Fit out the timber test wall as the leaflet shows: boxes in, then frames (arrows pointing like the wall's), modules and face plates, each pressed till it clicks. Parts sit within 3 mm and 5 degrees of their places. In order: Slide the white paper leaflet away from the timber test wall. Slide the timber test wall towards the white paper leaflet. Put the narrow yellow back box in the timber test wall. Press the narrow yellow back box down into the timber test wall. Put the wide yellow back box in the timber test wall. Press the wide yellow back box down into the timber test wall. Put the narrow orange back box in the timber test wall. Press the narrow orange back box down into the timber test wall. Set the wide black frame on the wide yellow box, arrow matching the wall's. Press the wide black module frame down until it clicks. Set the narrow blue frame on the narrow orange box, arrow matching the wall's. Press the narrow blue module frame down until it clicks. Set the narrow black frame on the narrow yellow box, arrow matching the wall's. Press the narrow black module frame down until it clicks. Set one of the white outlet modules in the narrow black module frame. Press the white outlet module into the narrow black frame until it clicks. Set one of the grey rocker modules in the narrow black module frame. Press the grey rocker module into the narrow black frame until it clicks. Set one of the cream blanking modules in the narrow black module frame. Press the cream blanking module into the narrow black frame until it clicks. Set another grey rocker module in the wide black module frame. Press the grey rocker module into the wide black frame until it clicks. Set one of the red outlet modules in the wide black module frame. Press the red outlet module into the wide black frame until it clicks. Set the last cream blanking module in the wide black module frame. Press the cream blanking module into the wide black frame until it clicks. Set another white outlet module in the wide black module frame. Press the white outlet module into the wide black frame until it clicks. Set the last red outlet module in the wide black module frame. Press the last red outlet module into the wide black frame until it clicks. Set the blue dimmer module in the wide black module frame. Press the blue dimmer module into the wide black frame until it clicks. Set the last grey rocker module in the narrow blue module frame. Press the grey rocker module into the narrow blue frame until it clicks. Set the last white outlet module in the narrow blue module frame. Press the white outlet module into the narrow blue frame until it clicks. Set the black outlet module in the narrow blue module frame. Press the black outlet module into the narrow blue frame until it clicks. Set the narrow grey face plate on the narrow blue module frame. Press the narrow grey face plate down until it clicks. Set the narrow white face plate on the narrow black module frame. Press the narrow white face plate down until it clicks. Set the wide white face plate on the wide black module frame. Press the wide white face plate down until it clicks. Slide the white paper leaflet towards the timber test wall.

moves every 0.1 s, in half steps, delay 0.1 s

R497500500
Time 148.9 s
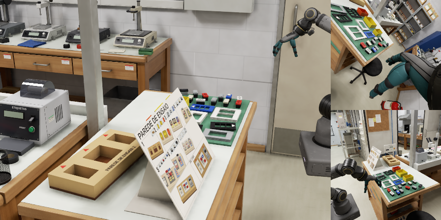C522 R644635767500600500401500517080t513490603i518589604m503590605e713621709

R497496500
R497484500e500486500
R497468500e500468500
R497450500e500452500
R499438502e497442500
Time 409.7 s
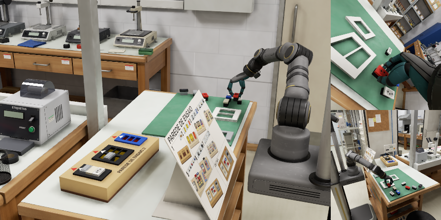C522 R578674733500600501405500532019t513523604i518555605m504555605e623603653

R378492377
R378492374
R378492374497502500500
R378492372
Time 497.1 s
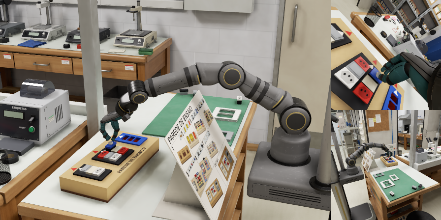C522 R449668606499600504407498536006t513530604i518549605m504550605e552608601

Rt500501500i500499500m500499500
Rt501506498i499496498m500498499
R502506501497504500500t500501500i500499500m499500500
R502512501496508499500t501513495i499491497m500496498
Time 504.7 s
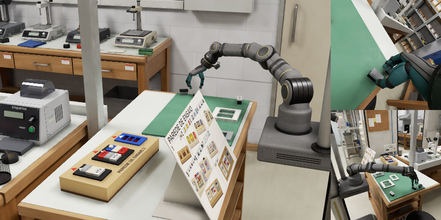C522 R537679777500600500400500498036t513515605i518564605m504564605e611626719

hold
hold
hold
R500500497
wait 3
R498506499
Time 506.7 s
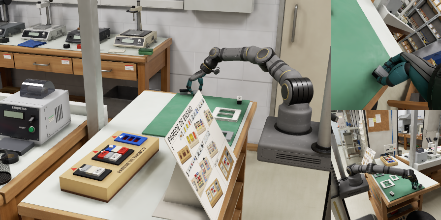C522 R537686777500600500400500497021t513522605i518556605m504556606e611628720

Rt501507498i500498499m500499499
Rt501511497i500495498m500498499
R500498500m500497499
R500490500i499493499m500496499
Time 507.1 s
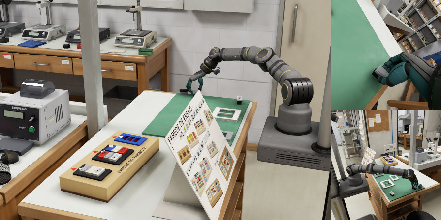C522 R537686777500600500400500497019t513524604i518556605m504556605e611628720

R500480500
R500460500
R501446498
R501444498
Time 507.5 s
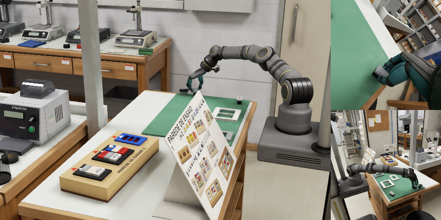C522 R537681777500600500400500497019t513524604i517555605m503556605e611626719

R500450500
R498468499
hold
hold
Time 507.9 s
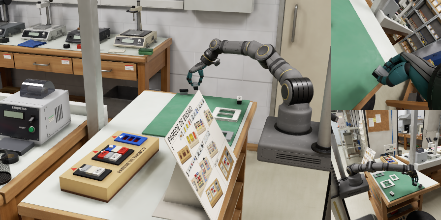C522 R537675777500600500400500497019t513524604i517555605m503556605e610624718

hold
R500498500
hold
B500504500
B500515500
B500532500
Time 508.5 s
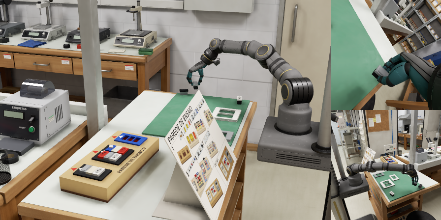C522 R537675776500600500400500497019t513524604i517555605m503556605e610624716

R498498493500500500500 B500547500
B500556500
B500557500
B500552500
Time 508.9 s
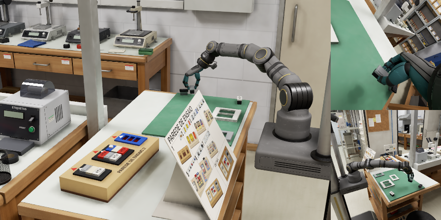C522 R530674756500600500400500497019t513524604i517555605m503556605e603624697

B500541500
B500525500
hold
hold
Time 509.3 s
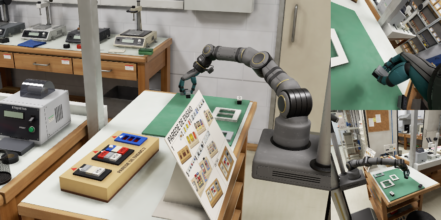C522 R526674744500600500400500497019t513524604i517555605m503556605e599624686

hold
Rt499509498i500493498
hold
hold
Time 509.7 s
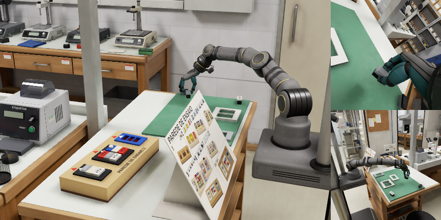C522 R526674745500600500400500497019t512524604i517555605m503556605e599624687

hold
R491498482
R482496459500502500500
R465494422500506500500
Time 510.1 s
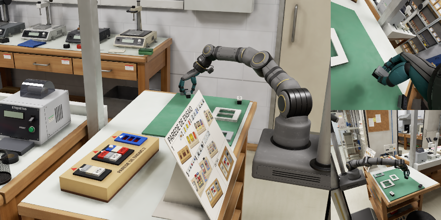C522 R525674744500600500400500497019t511523604i517555605m503556605e599624687

R454492395500508500500t502510497i500494498m500497499
R443492371499510502500
R437492358499512502500
R435492352497514500500
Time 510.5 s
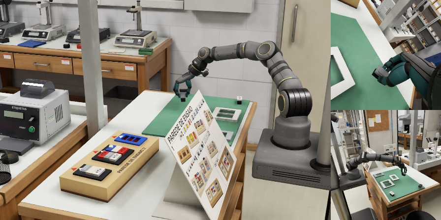C522 R516673725500600500400500503019t512524604i518555605m503556605e604609681

R434492350497516500500
R434492350497518500500
R434492350499518502500
R435490352497518503500
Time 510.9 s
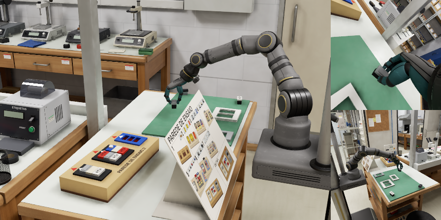C522 R507672704500600499401500511019t512524604i518555605m503556605e600600673

R435490352497518503500
R434490353497518503500
R433490352499518502500
R433490352499518502500
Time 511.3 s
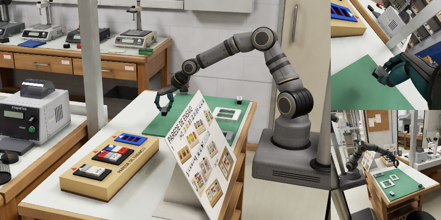C522 R495671677498600498403498522019t512524604i518555605m503556605e590591655

R434490350499518502500
R433488352499518502500e451498408
R434488350499518502500
R434490353499516502500
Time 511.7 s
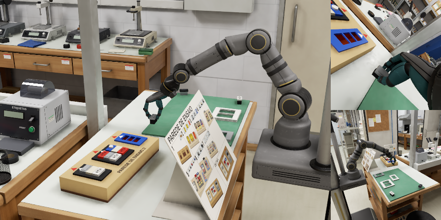C522 R484669653497600498405498532019t512524604i518555605m503556605e581590640

R437494358499514502500
R445496375499510502500
R454500398500508503500
R469504428
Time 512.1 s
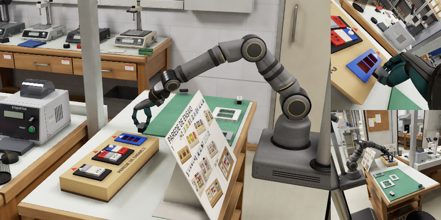C522 R475669634497600497408498538019t512524604i518555605m503556605e575593631

R481510454
R490512474
R495510488
R497506495
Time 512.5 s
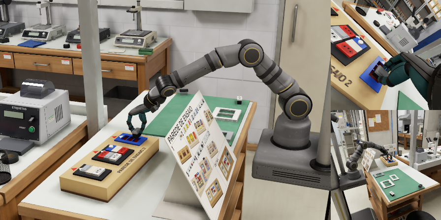C522 R471670626496600498408497539019t512524604i518555605m503556605e572596626

Rt502509498
hold
hold
R500498503500502500500
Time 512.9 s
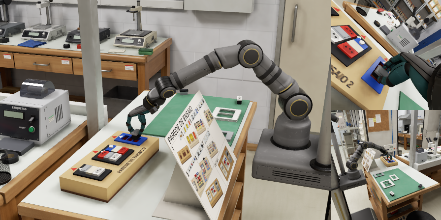C522 R471671625496600498408497539019t513523604i518555605m503555605e571596625

hold
R500500503501504498500
R500504503504506495500
R500506503504506495500
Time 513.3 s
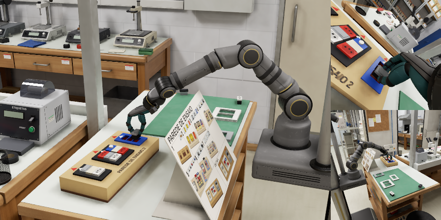C522 R471671626496600498409497541019t513523604i518555605m503555605e571596625

R500508503
R500508503501502498500
R500508503
R499508502
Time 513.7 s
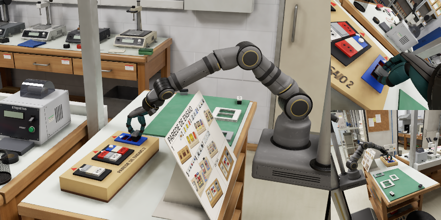C522 R471672626498600500410499543019t513523604i518555605m503555605e570598624

R499508502
R500508500
R502508501
R502506501
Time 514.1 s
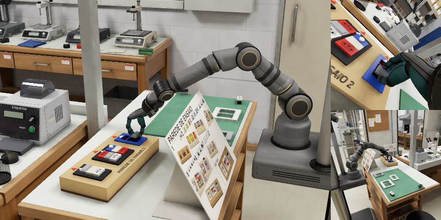C522 R471674626498600500410499543019t513523604i518555605m503555605e569598624

hold
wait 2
Rt500505499i500497499m500499500
R500498503t500499500i500499500m500499500
Ri500501500m500501500
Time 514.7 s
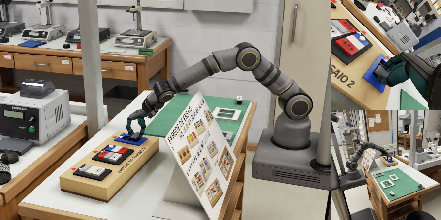C522 R471674626498600500410499543020t513523604i518555605m503556605e569598624

Rt500498500i500502500m500502500
Rt500498500i500502500m500503500
Rt500497500i500503500m500503500
Ri500503500m500503500
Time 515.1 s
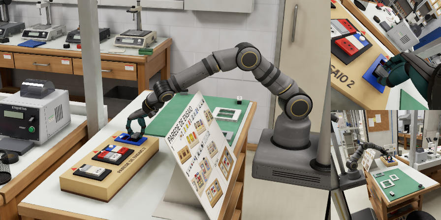C522 R471674626498600500410499543024t513521604i518557605m503558605e569598624

hold
hold
Rt500499500i500501500
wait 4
R502484504
R502472504
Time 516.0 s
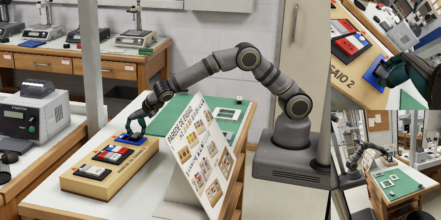C522 R471674626498600500410499543029t512518604i518560605m503560605e569598624

R500468503
R502474501t500502500i500498500m500497500
R500484500t500508500i500492500m500491500
R502490501t500511500i500489500m500488500
